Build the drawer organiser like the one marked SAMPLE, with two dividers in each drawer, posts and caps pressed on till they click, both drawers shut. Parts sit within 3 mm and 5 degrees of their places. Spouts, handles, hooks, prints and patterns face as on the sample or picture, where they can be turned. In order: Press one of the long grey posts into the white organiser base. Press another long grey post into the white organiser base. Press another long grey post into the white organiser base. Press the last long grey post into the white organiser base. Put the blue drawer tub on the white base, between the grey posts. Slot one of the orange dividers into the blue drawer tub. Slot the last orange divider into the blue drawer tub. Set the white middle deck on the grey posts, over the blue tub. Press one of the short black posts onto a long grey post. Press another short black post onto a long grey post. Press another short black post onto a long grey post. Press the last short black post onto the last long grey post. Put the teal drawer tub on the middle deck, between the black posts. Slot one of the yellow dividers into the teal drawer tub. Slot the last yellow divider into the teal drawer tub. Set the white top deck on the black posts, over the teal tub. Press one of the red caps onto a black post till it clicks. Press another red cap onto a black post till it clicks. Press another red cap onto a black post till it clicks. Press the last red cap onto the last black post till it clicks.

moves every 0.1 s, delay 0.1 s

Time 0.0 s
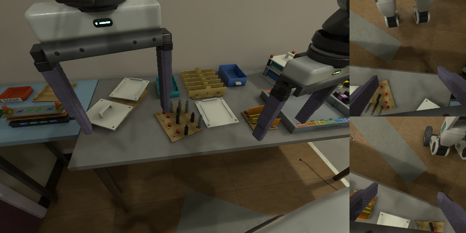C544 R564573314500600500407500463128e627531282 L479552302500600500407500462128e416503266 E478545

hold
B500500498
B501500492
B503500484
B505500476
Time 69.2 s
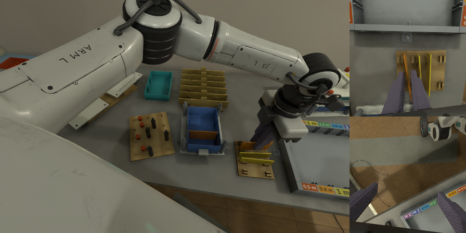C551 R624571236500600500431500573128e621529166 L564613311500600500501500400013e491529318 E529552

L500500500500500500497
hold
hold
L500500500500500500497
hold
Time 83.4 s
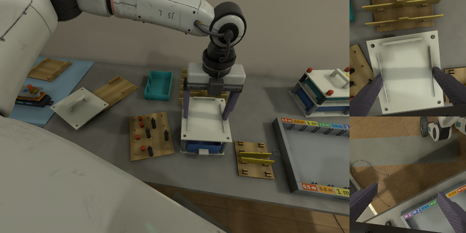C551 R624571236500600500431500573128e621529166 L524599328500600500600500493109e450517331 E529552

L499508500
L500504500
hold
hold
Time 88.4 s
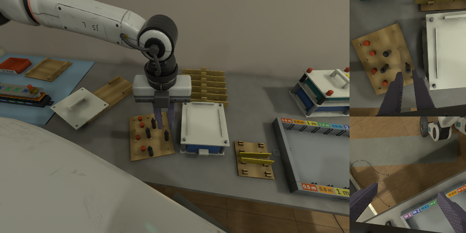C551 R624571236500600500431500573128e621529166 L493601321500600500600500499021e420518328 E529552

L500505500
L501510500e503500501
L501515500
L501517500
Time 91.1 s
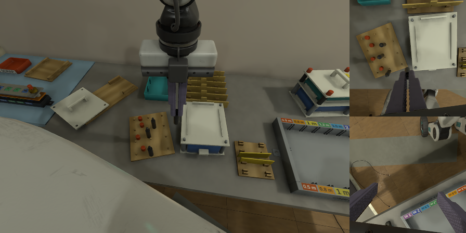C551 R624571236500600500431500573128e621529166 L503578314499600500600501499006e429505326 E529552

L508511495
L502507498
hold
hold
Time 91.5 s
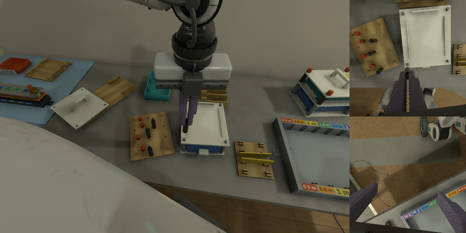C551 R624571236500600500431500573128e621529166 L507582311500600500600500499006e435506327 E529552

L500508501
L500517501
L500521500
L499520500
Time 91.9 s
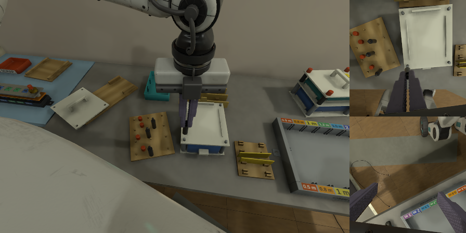C551 R624571236500600500431500573128e621529166 L507586311500600500600500499006e435508328 E529552

L499516500
L500511501e501502501
L501508500e503499500
L500507500
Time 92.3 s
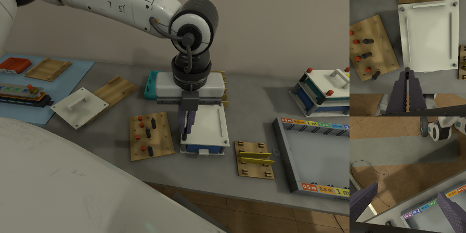C551 R624571236500600500431500573128e621529166 L507593311500600500600500499006e436510329 E529552

L500504500
hold
hold
L500507500
L500511500
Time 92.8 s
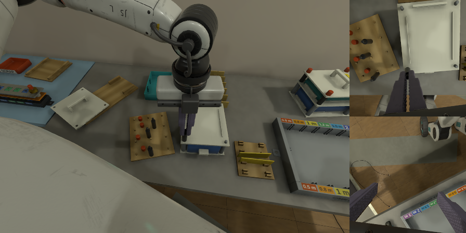C551 R624571236500600500431500573128e621529166 L507594311500600500600500499006e436510329 E529552

L500516500
L500519500
hold
L499519501
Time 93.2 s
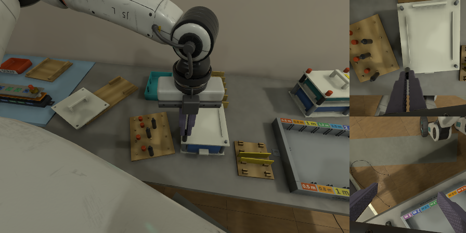C551 R624571236500600500431500573128e621529166 L508595312500600501600500499006e437511330 E529552

hold
hold
L499508501
L500498500
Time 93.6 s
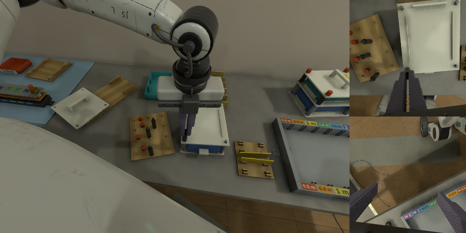C551 R624571236500600500431500573128e621529166 L508595312500600500600500499006e437511330 E529552

L500496500
L500496500
hold
hold
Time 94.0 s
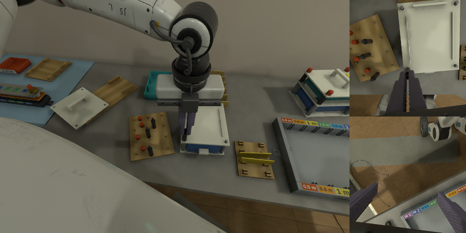C551 R624571236500600500431500573128e621529166 L507594311500600500600500499006e436511329 E529552

L500501500
L500503500500500500515
hold
hold
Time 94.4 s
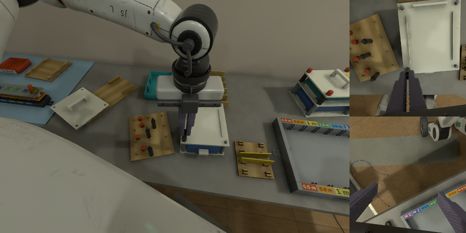C551 R624571236500600500431500573128e621529166 L507595311500600500600500499008e436511329 E529552

hold
hold
L499494500
L497486500
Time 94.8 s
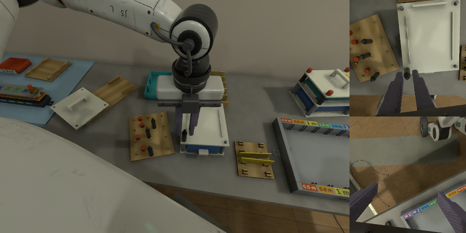C551 R624571236500600500431500573128e621529166 L507594311500600500600500499021e436511329 E529552

L488482498
L476483495
L462490493
L454499492
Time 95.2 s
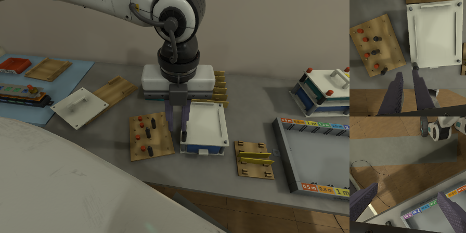C551 R624571236500600500431500573128e621529166 L502587310500600500600500499021e429509328 E529552

L457512493
L467522494e468513490
L479527496
L489526498
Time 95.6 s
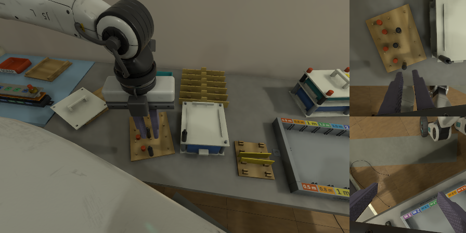C551 R624571236500600500431500573128e621529166 L483593307500600500600500499021e411513323 E529552

L496521499
L499514500
L500506500
hold
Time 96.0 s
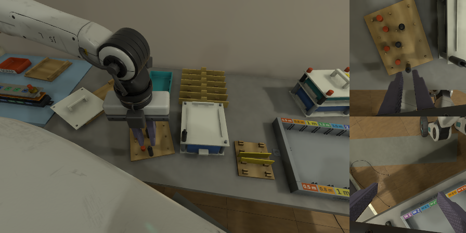C551 R624571236500600500431500573128e621529166 L481601307500600499600500499021e409518323 E529552

L500500500
hold
L500501500
L501505500
L501511500
L501515500
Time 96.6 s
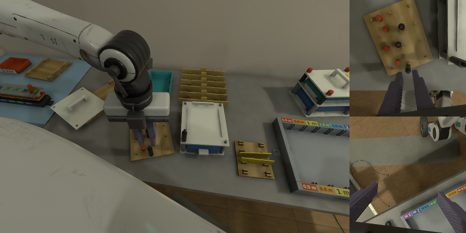C551 R624571236500600500431500573128e621529166 L481602307500600500600500499021e410518323 E529552

L501517500
L500514501
L499509501
L500505500
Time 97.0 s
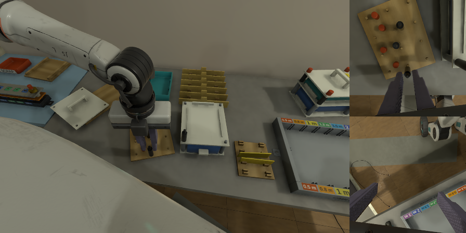C551 R624571236500600500431500573128e621529166 L481609307499600500600501499021e411521325 E529552

hold
hold
L500499500501500500479
hold
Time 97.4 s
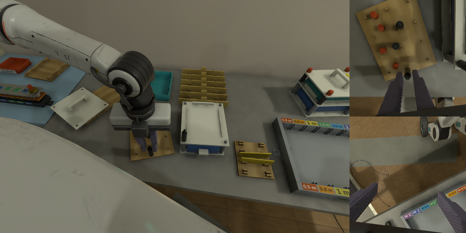C551 R624571236500600500431500573128e621529166 L481610307500600500600500499021e411522325 E529552

hold
hold
hold
hold
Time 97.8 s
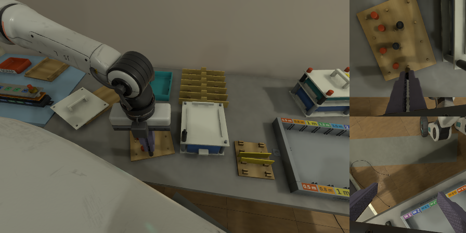C551 R624571236500600500431500573128e621529166 L481610307500600500600500499006e412522325 E529552

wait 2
L500491500
L501480500
L503467500e497484496
L507455500e501478496
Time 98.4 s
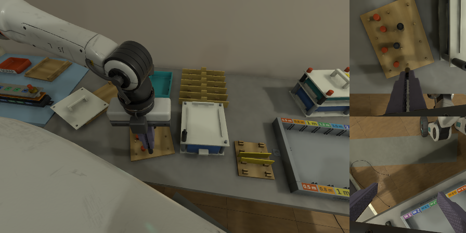C551 R624571236500600500431500573128e621529166 L482604307500600501600500499006e411520324 E529552

L517449501e512473499
L529451501e526471503
L542460502e542472506
L552472502e552477508
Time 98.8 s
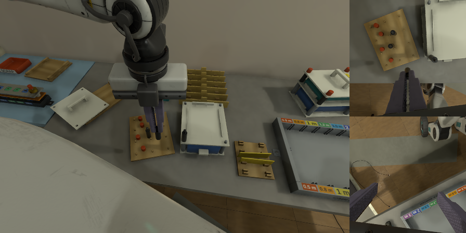C551 R624571236500600500431500573128e621529166 L491582307500600501600500499006e416509324 E529552

L559485502e558484507
L561495503e559491504
L560501503
L557504503
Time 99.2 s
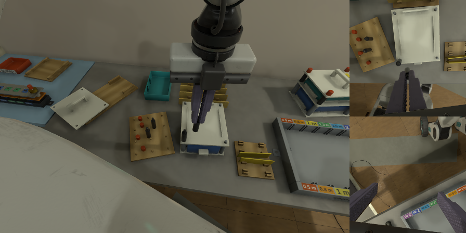C551 R624571236500600500431500573128e621529166 L514576308498600500600502499006e442501326 E529552

L549508503
L538511503
L522512502
L509512502
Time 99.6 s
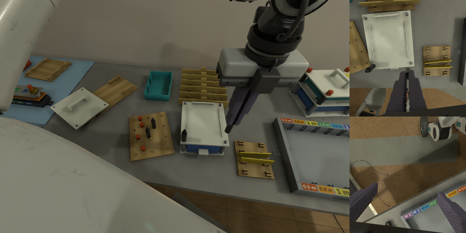C551 R624571236500600500431500573128e621529166 L535579309499600500600501499006e463503324 E529552

L503507501
hold
L500500500
hold
L500502500
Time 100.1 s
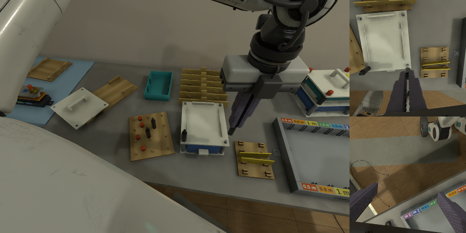C551 R624571236500600500431500573128e621529166 L538582309500600500600500499006e465504324 E529552

L500509500
L500516500
L500520500
L500520499
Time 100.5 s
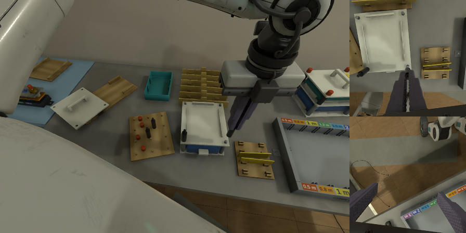C551 R624571236500600500431500573128e621529166 L538585309499600500600501499006e466506325 E529552

L500516500
L500511500
L499509500
L500508500
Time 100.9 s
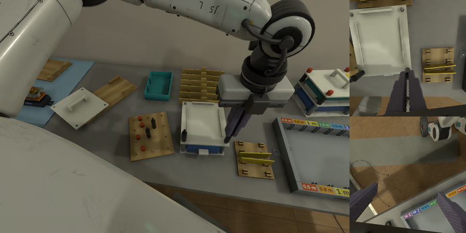C551 R624571236500600500431500573128e621529166 L538592309499600500600501499006e467509326 E529552

L500504500
hold
hold
L500508500
L500513500
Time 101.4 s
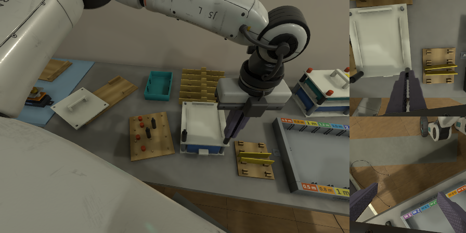C551 R624571236500600500431500573128e621529166 L538594309500600501600500499006e467510326 E529552

L500517500
L500521500
hold
L499521500
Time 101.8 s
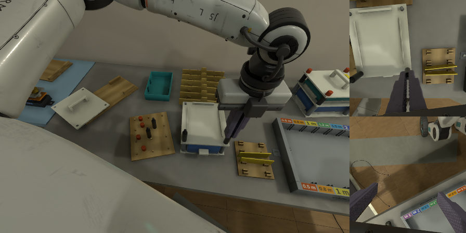C551 R624571236500600500431500573128e621529166 L538595310500600501600500499006e468511327 E529552

hold
hold
L500509500
L500498500
L500496500
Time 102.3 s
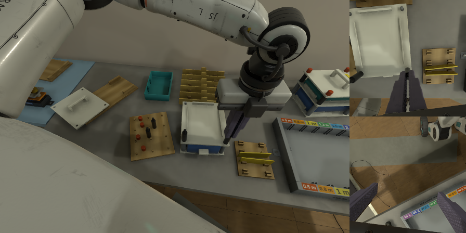C551 R624571236500600500431500573128e621529166 L538594309500600501600500499006e467510326 E529552

hold
hold
L500498500
hold
L500501500
